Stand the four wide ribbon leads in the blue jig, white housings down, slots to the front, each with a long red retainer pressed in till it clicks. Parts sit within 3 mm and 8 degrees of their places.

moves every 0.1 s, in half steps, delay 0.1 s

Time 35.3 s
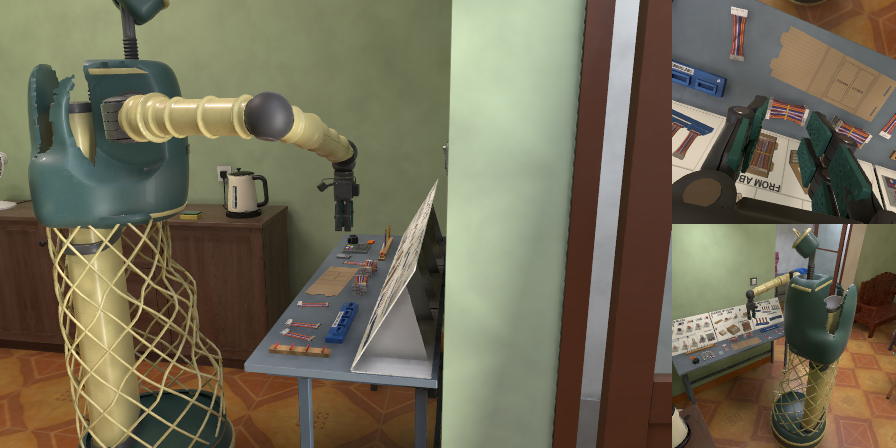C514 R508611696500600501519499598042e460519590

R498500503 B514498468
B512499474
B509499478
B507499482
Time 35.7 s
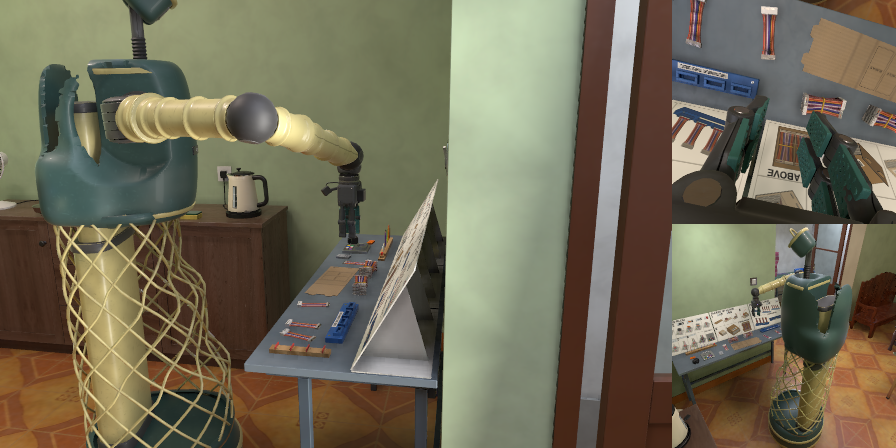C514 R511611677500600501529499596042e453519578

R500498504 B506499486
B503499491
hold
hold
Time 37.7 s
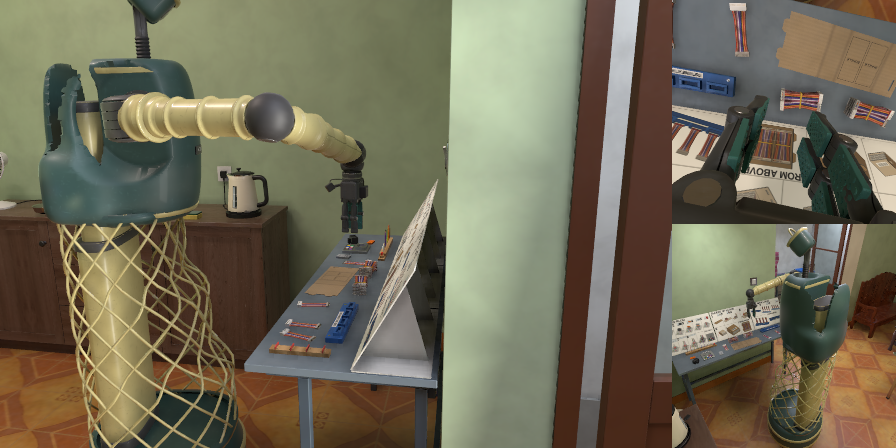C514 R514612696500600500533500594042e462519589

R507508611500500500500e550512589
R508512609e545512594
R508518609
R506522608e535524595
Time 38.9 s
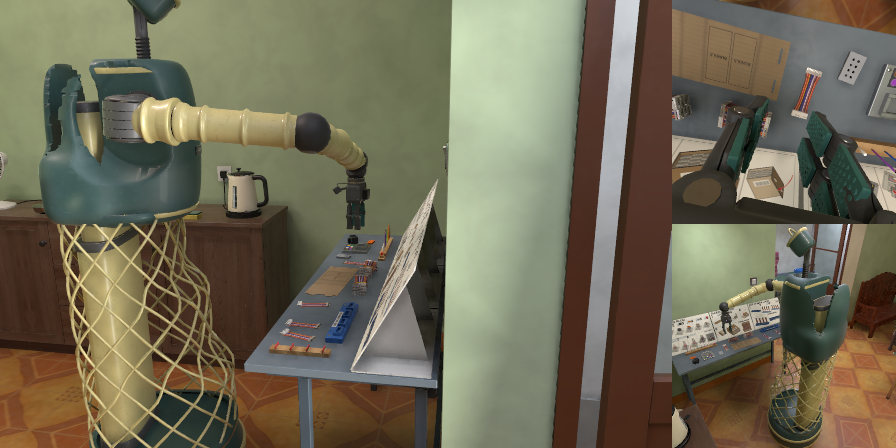C514 R519628766499600500535501594042e483534654

R502552540e496536546
R502546520e495530525
R501534505e497520510
R500522500e498514503
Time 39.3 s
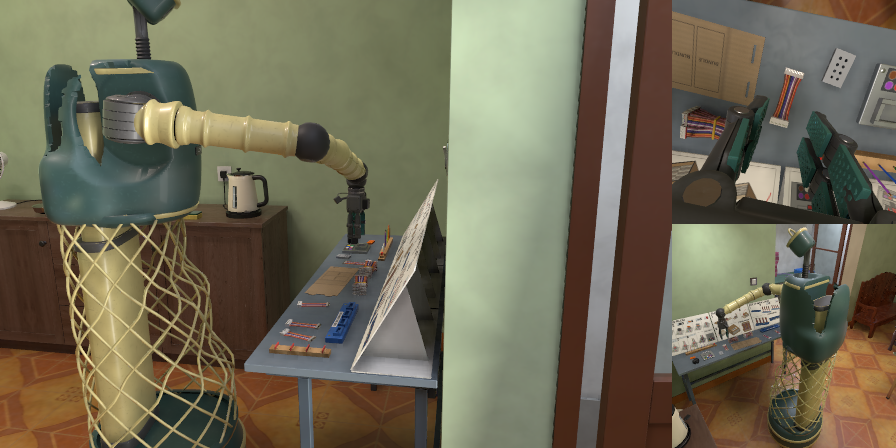C514 R520638774499600500535501594042e482542666

R501510498
hold
R500500500
hold
R499502502
R499510502
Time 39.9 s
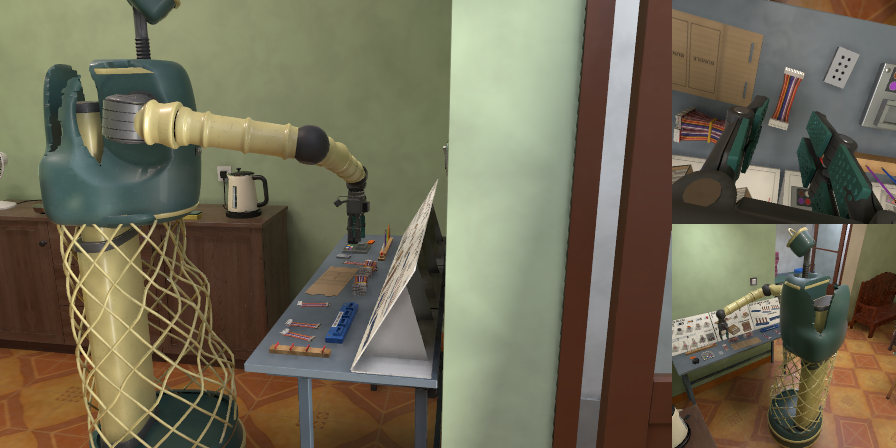C514 R520641774500600500534500594042e482544667

R499522502
R497542501
R496562502
R499570502
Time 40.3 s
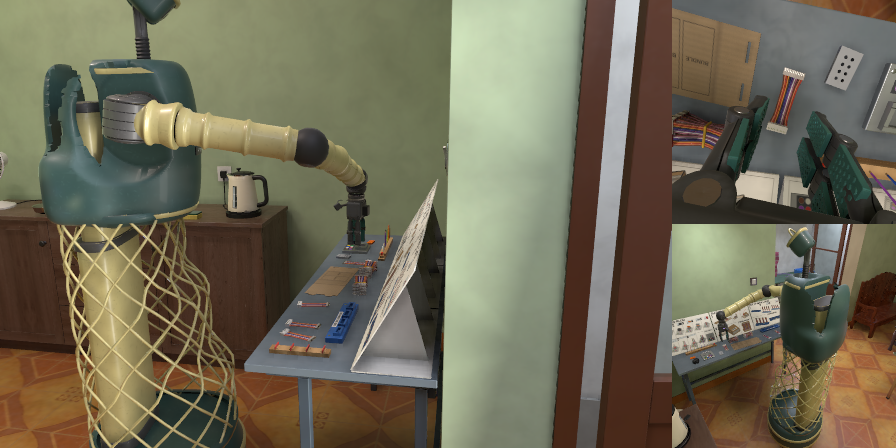C514 R520646775500600500534500594042e481547668

R498568503
R499560502
R497550501
R497530501
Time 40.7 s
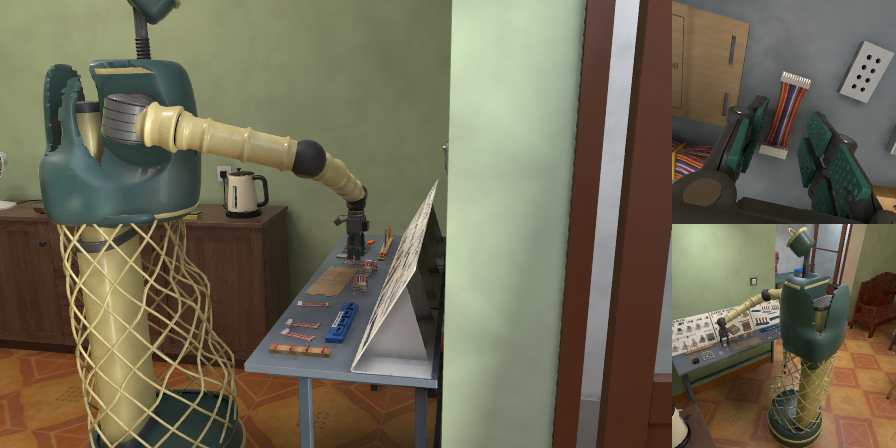C514 R519661775499600500534500594042e479555672

R498516499501500498476
R501506498
hold
hold
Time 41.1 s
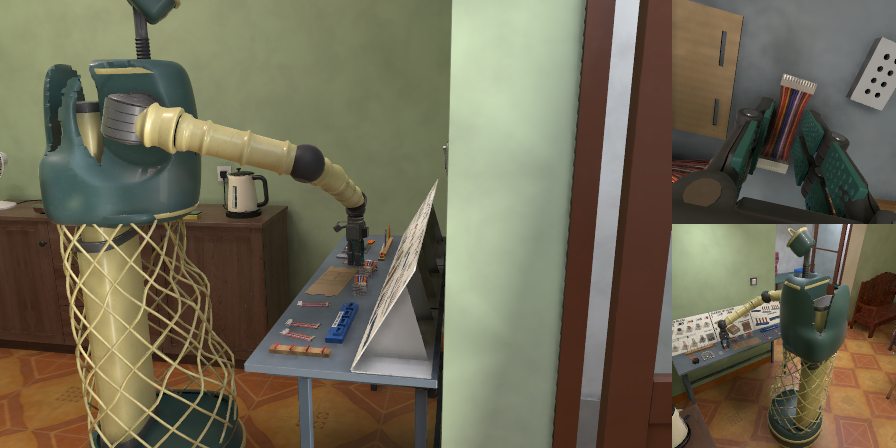C514 R519666775500600500534500594024e478558673

R500500500
R500494500
R500482500
R500462500
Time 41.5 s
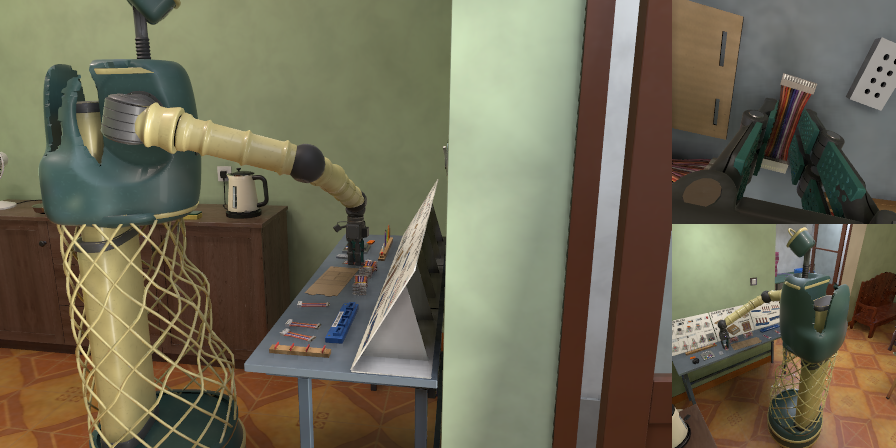C514 R519665775500600500534500594024e478558673

R500448500
R499438495498504499500e509466480
R496434486500510496500
R492446470502522489500
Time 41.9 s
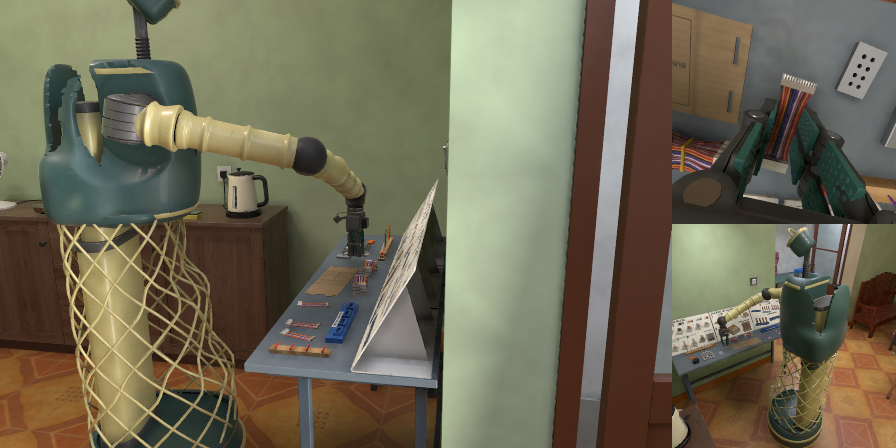C514 R519655774501600500536499593024e480551669

R492458451501536482500
R489472436503546476500
R488480426505554473500e501474427
R486482422506556471500e498484429
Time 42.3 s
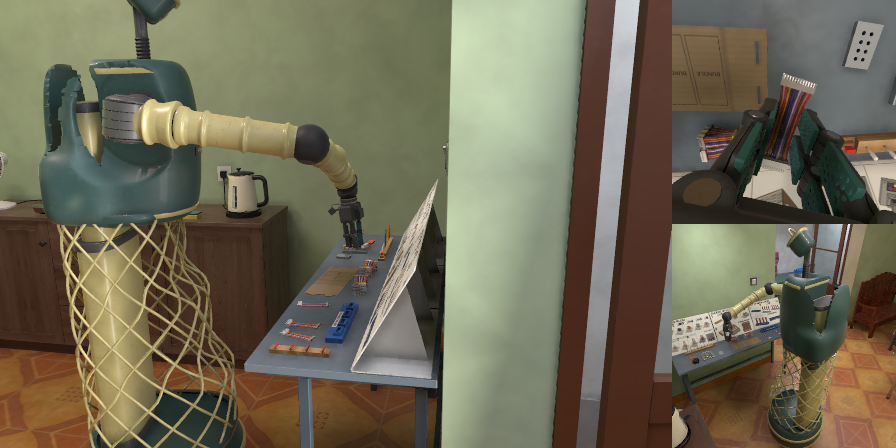C514 R517645765515599500557491581024e482541656

R487484420506558471500e495488437
R488486421508556470500e493496438
R487488423512556468500e488506433
R486490422518554466500e483520430
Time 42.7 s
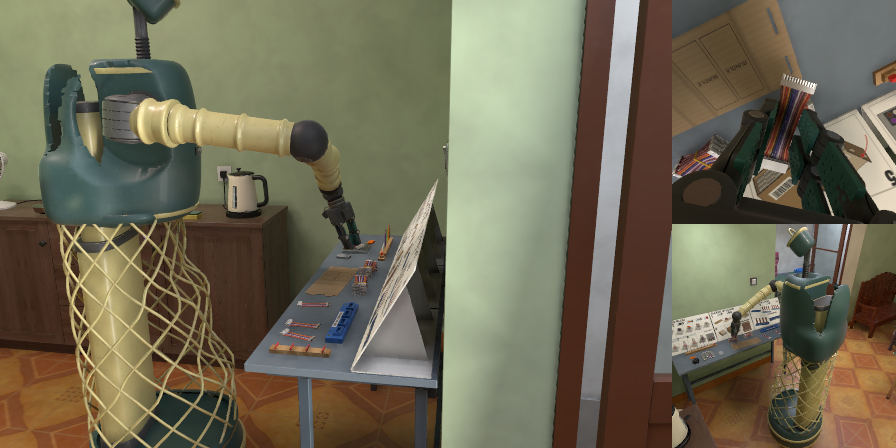C514 R514641747536593495582471550024e481539640

R487490420520550466500e478530427
R487494420523550465500
R487496423526550464500
R487496423526548464500
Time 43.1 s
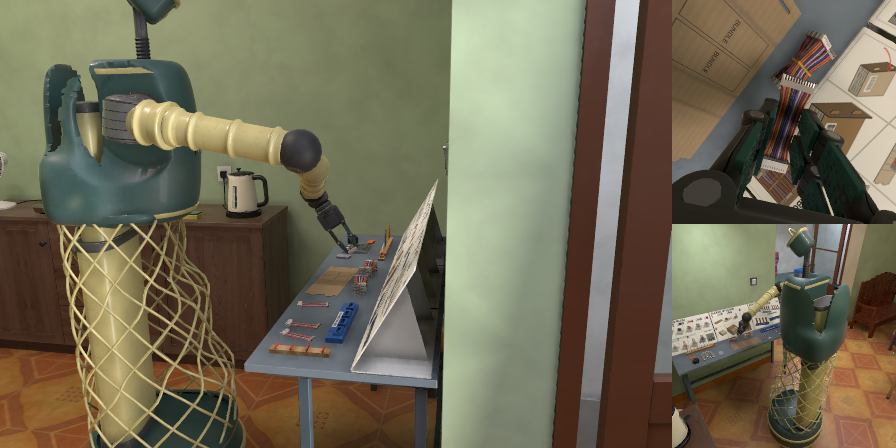C514 R511639730557582491582444509024e476544624

R486498422528546463500e462554431
R486502422534542462500e453560426
R487504420537538461500e447560425
R488506421538536460500e443558427
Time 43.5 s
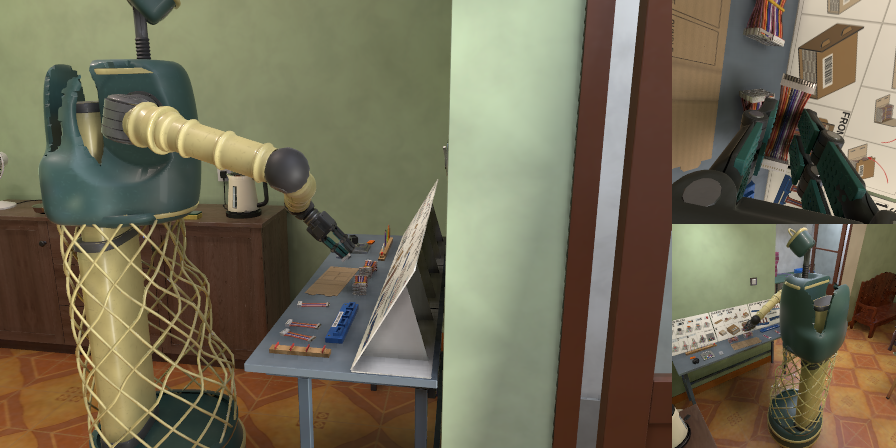C514 R508638712573567487560427468024e468555608

R488508421539534461500e438558431
R487508420540532459500e435556434
R487508420542530460500e432556439
R486512422545526459500
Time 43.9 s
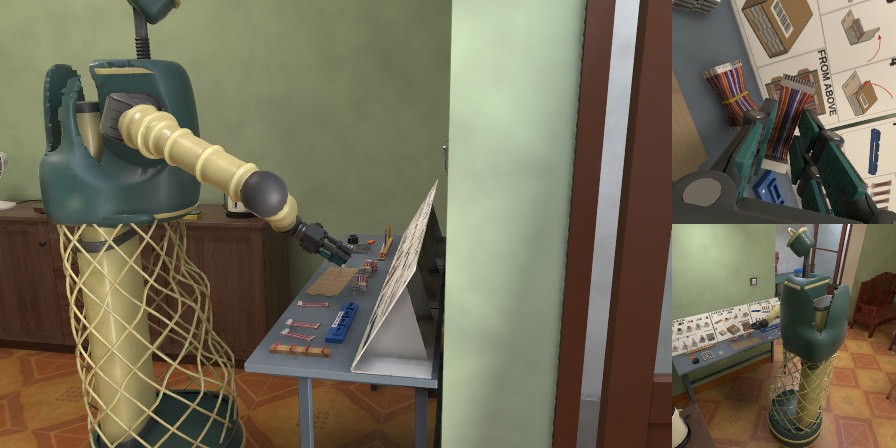C514 R505638695586547484526430433024e454567592

R487514420546522457500
R487516420546516457500
R487518423548514458500
R487518423548512458500
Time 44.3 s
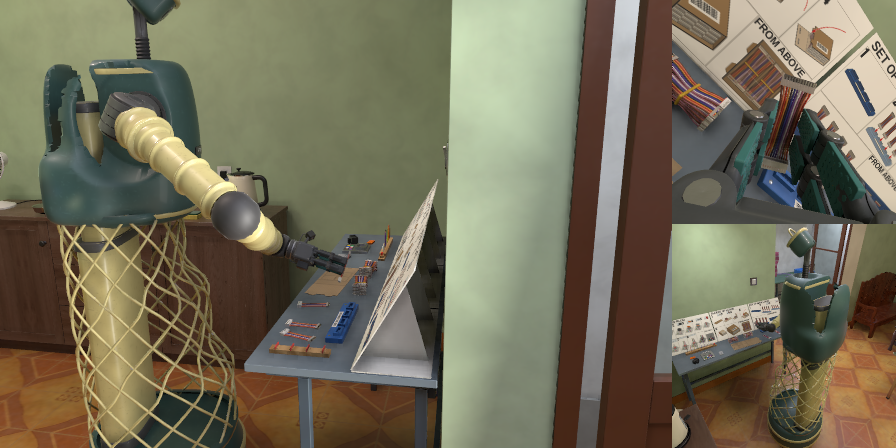C514 R502640677595525482495455411024e438576578

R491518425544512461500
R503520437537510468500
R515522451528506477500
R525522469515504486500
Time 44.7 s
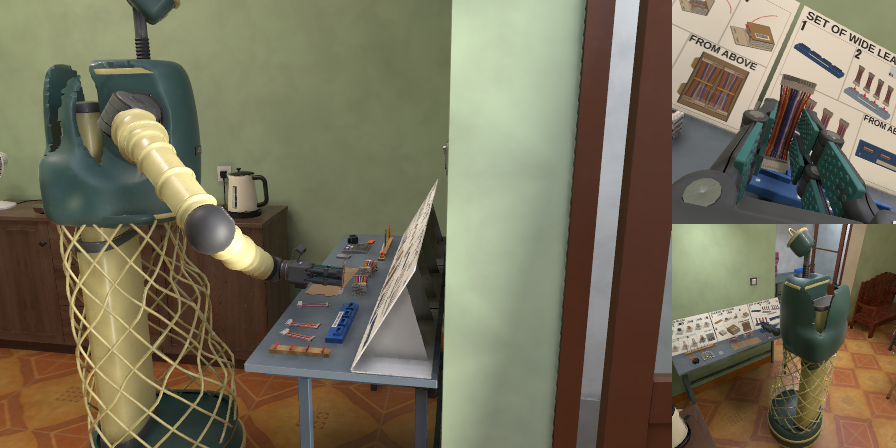C514 R501644662598504479480491402024e426582570

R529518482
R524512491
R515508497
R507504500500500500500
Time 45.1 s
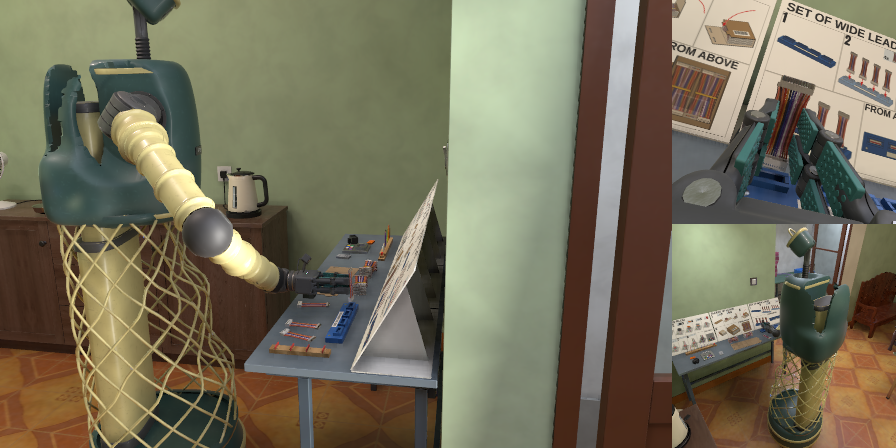C514 R506648656597499478478500403019e425583571

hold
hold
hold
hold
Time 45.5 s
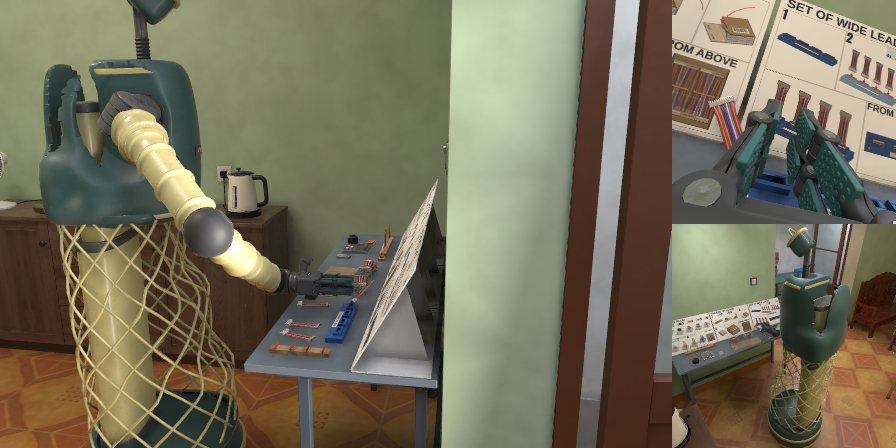C514 R507648656598499478478500402018e425583571

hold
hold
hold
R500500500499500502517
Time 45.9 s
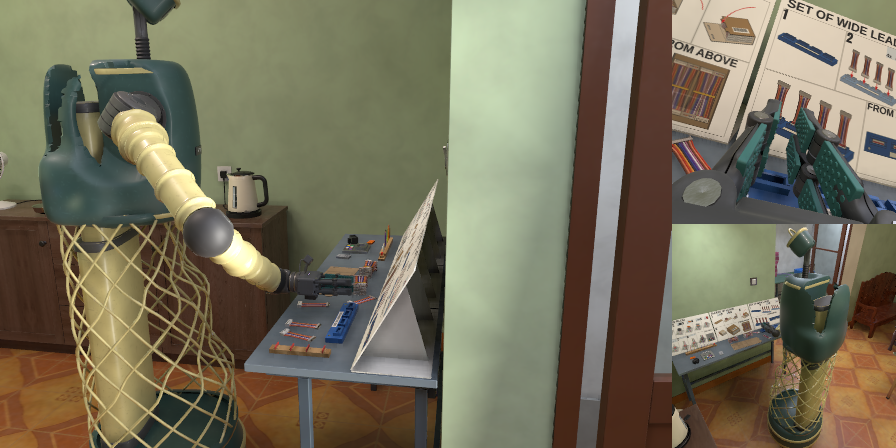C514 R507648656598499478478500402018e425583571

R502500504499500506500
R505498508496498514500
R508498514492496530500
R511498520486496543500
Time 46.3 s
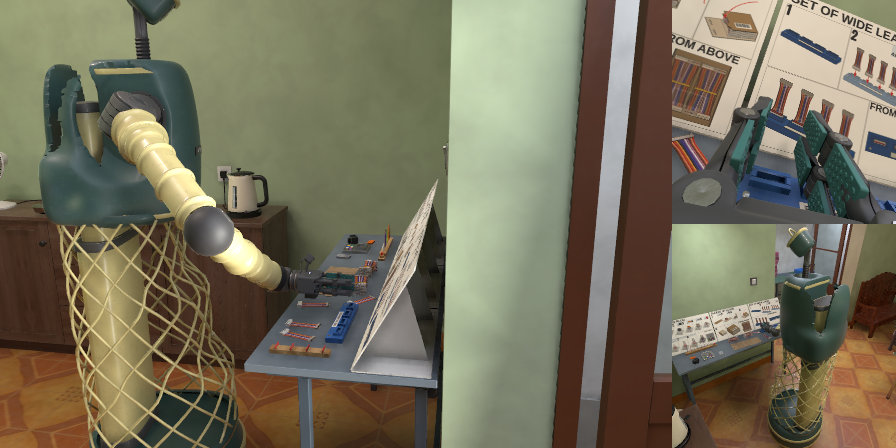C514 R507648657597503478478498402035e426582571

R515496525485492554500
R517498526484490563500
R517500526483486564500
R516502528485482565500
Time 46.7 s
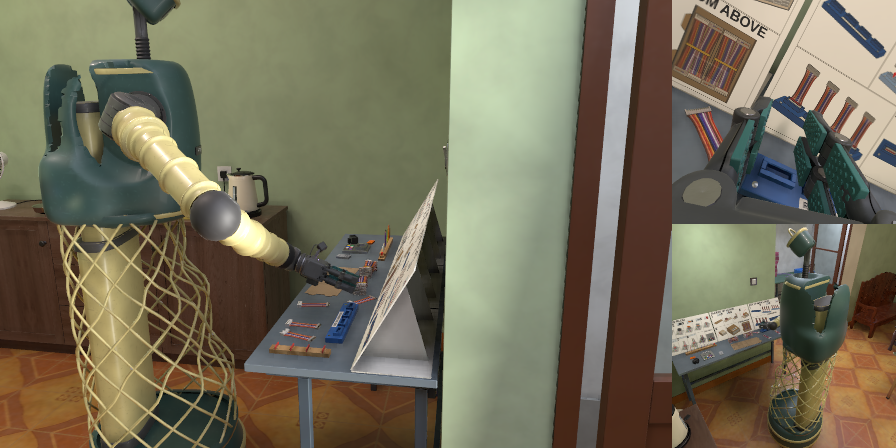C514 R511648662590539480488479403035e432571569

R516504528488480565500e544436512
R517506531490478564500e545438517
R517510531495474564500e550434525
R518510529497472563500e551440532
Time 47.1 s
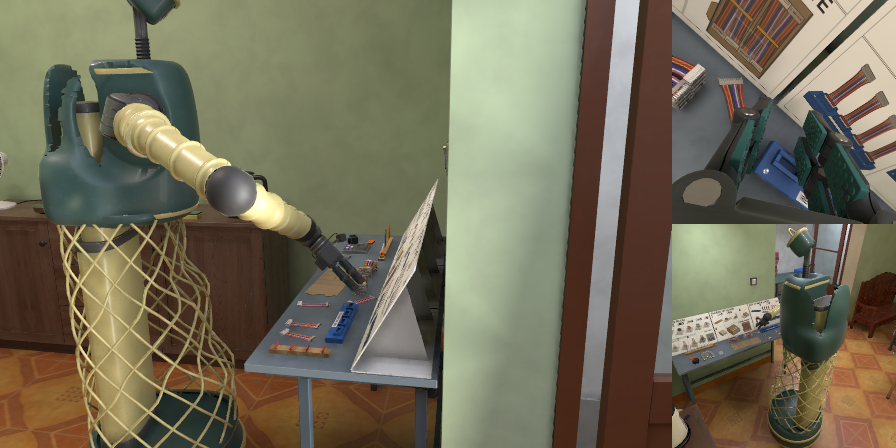C514 R515650668565575486515469406035e442557572

R518512529499470562500e549452538
R517514526501470561500e548464544
R515514525504472556500e543480546
R515512523505476547500
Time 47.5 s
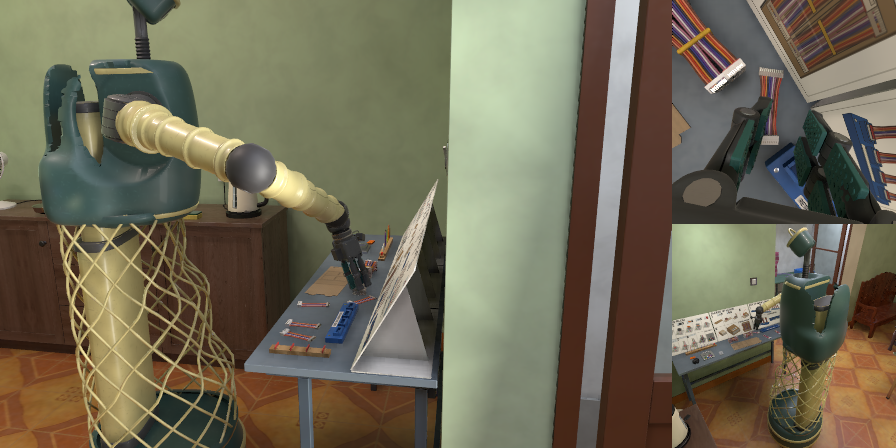C514 R518653674527596495547482414035e452547580

R511508516504482533500
R507506509503490518500
R502504504502496508500
hold
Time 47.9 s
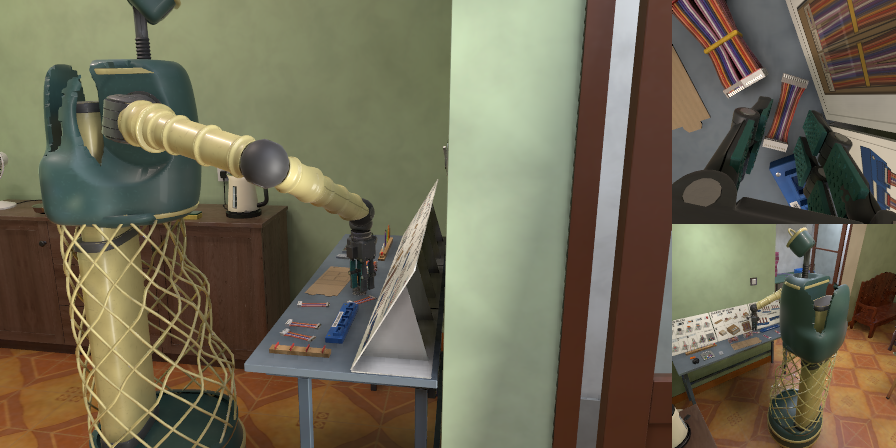C514 R520655677502600500561498421035e458546587

hold
hold
R500506500
R498514499
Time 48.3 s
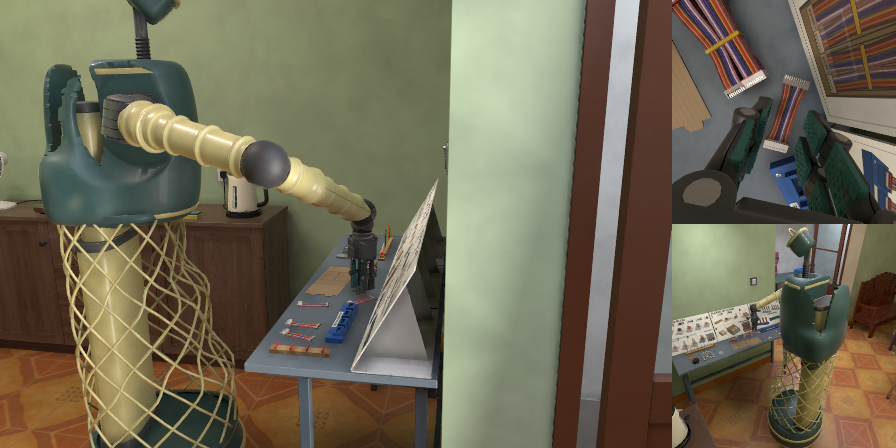C514 R521655678500600500562500421035e458546588

R499528497
R501538498498500499500
R501538498
R500530500
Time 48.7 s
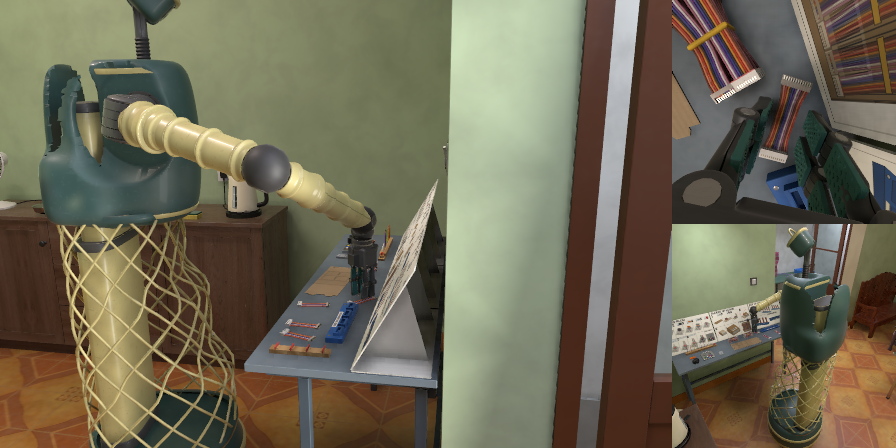C514 R521662677500600500562499421035e459549589

R498520499501500498500
R498510499501500498481
hold
hold
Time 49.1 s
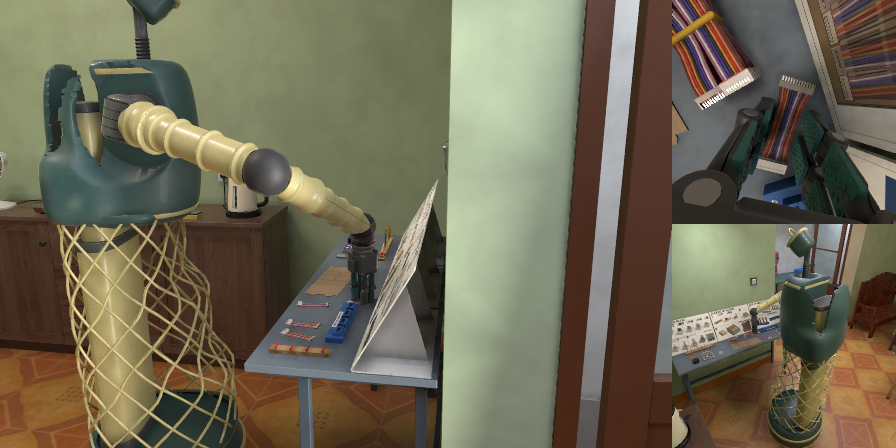C514 R520666677501600500562499421024e459551590

hold
hold
R500494500
R500484500
R498468499499502495500
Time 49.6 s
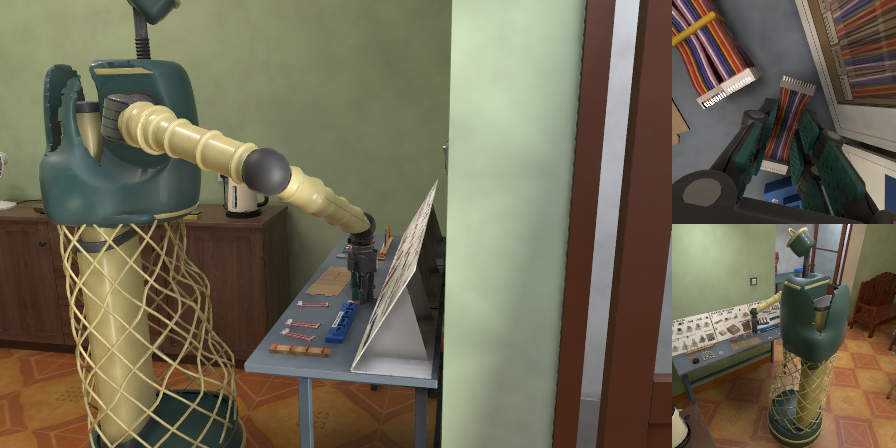C514 R520665677501600500562499421024e459551590

R495458497497506489500
R489458491498512480500e479482465
R483464485496518467500
R477472480496524456500
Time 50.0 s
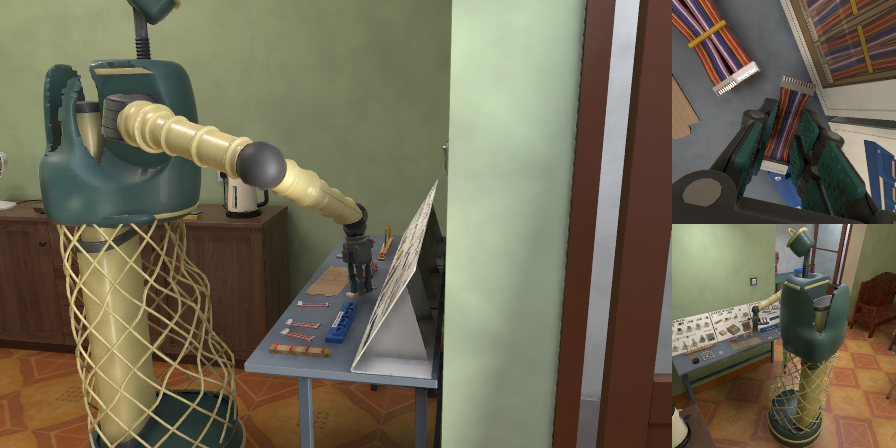C514 R519657675513599498556491417024e456547585

R475478479497528450500e459514455
R474482478500530444500e454532457
R475484476501528443500e452546463
R474484478505526440500
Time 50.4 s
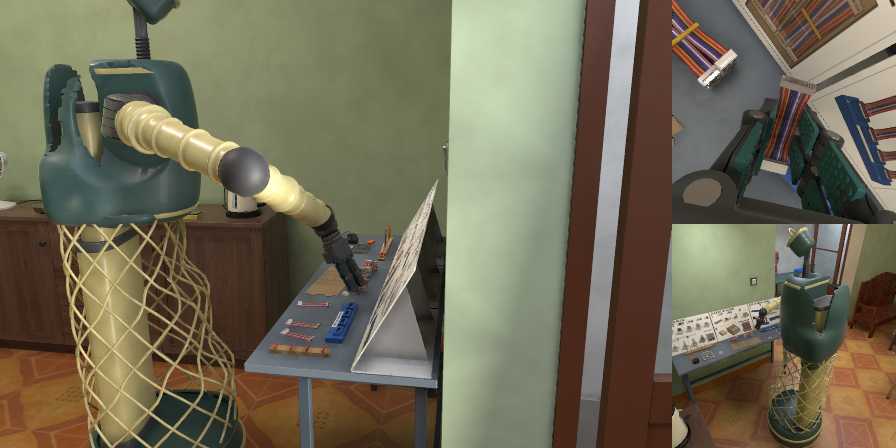C514 R514651670549587490530473408024e448549575

R474486478506526439500
R475488476509524438500
R474488478511520437500
R472490477513516438500
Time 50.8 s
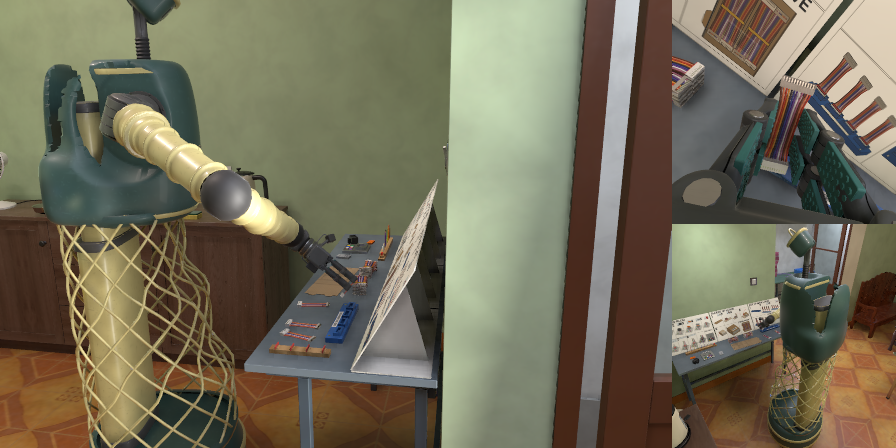C514 R508648665580558483499473404024e438561569

R473492475513514438500
R475494476515512439500
R478496478516508442500
R492502482511506453500
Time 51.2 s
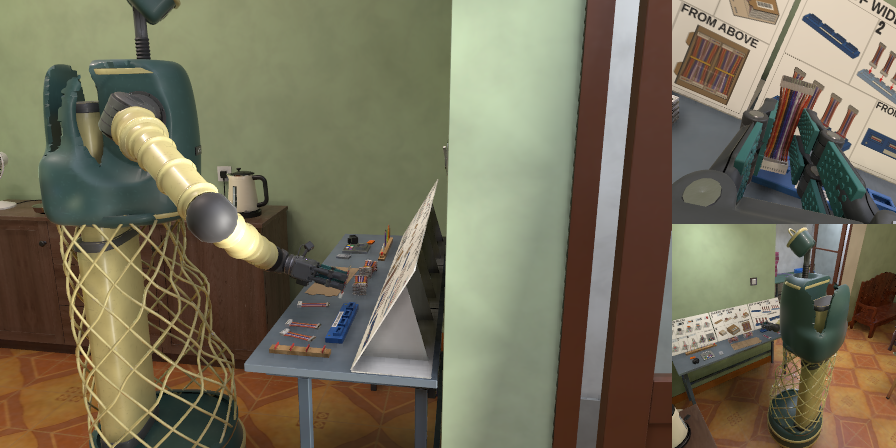C514 R502645660596520480481490402024e429573568

R507510483508504467500
R520514486504502481500
R525516489502502492500
R523512493
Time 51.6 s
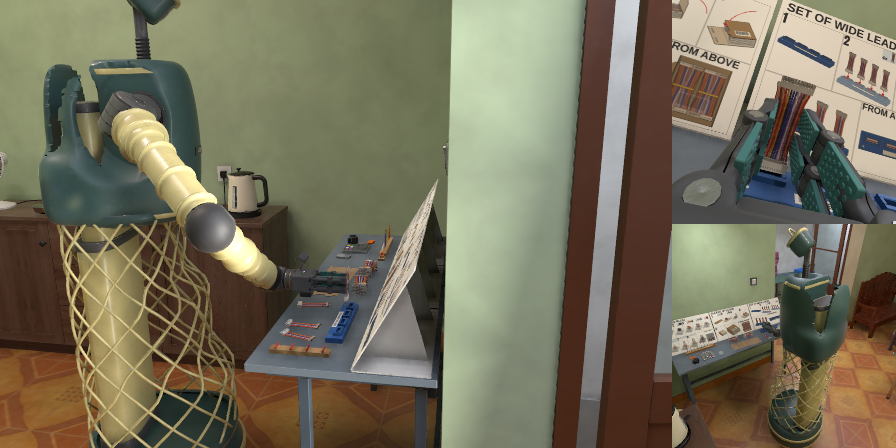C514 R504647656598500478478499402024e427580570

R515508497e498506503
hold
hold
R500500500
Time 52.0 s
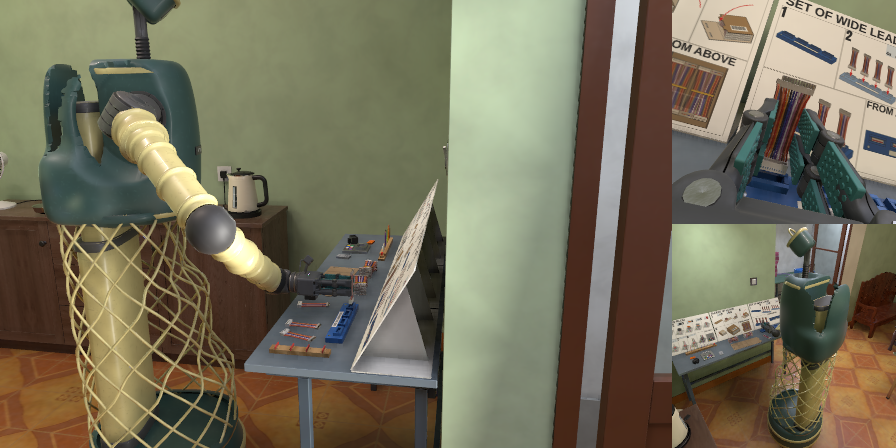C514 R507649656597500478478500403024e427581571

hold
hold
R498504499
R497508501501498498500
R497510501
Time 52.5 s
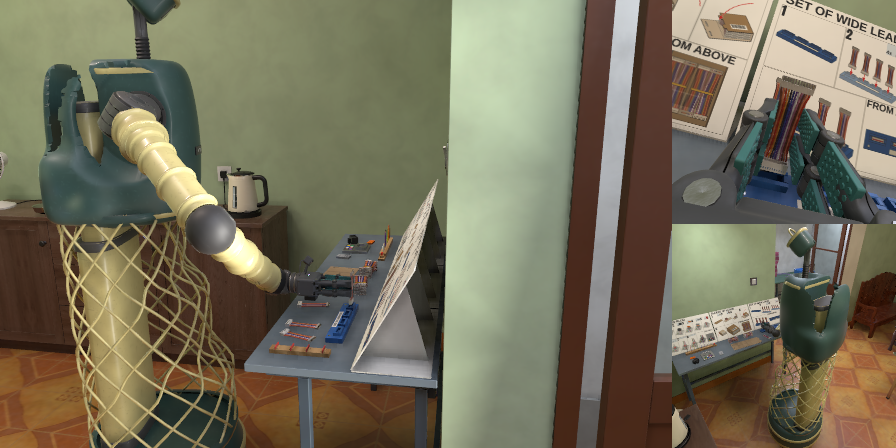C514 R507649656598500478478500402024e427581571

R498510499
R500508500
R499508502
R499510502
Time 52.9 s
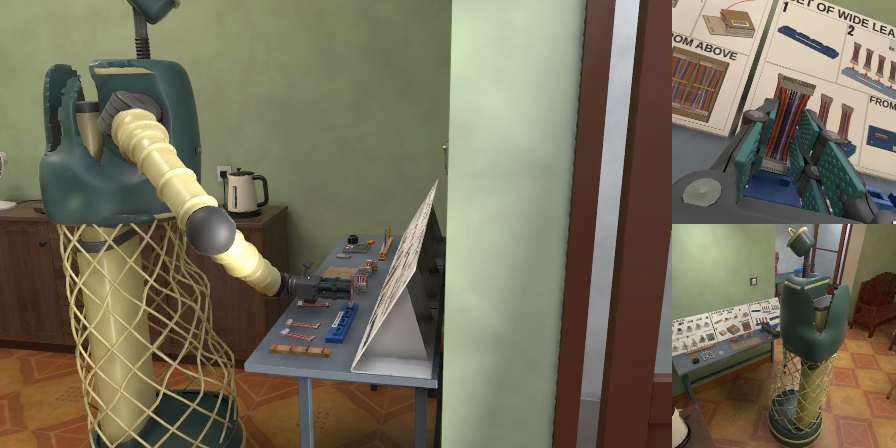C514 R507651655598500479479500402024e427582572

R500512500
R500508500
R500504500
hold
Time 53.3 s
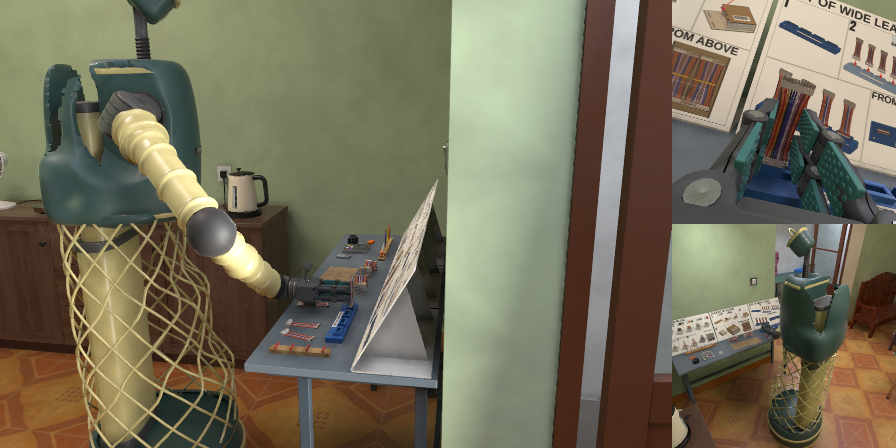C514 R506653656598500479479501402024e427583573

hold
R500500500
R500500500500500500518
hold
hold
